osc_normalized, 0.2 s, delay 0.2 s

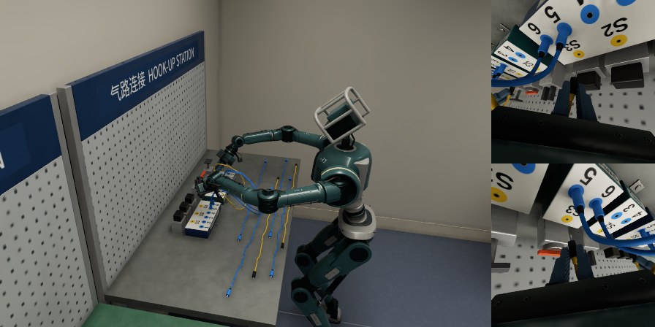R 693 -146 120, 49 48 -73, -72 69 -3, 12. L 693 114 123, 48 -48 -73, 71 70 0, 12. Base. Camera 183 1665 1101, 17 -88 -44, -98 -20 3

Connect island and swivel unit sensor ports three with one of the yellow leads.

[0.000, 0.000, 0.000, 0.000, 0.000, 0.000, 1.00, 0.002, -0.005, -0.005, -0.005, 0.000, 0.001, 1.00, 0.000, 0.000, 0.000]
